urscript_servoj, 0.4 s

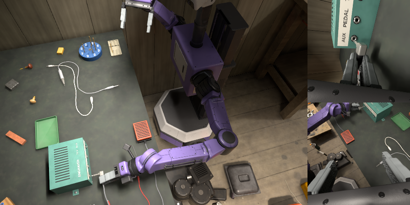R joints 135 3 124 56 66 122 -35, 385 87 371, 32 58 -75, 91 -41 7, 94. L joints 127 86 63 89 78 36 -94, 641 550 49, 93 1 -36, -36 1 -93, 12. Torso joints 452. Base. Camera 517 811 981, -15 -51 -85, -96 27 1
servoj([2.3619, 0.0585, 2.1559, 0.9700, 1.1588, 2.1302, -0.6085]) # right
rq_move(0) # right
servoj([2.2117, 1.4975, 1.1022, 1.5510, 1.3531, 0.6238, -1.6406]) # left
rq_move(223) # left
set_torso([0.452])
set_base([0.000, 0.000, 0.0000])

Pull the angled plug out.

servoj([2.3608, 0.0602, 2.1555, 0.9709, 1.1587, 2.1301, -0.6094]) # right
servoj([2.2271, 1.5399, 1.1062, 1.6379, 1.2539, 0.6537, -1.5613]) # left
rq_move(255) # left
set_base([0.000, 0.000, -0.0007])
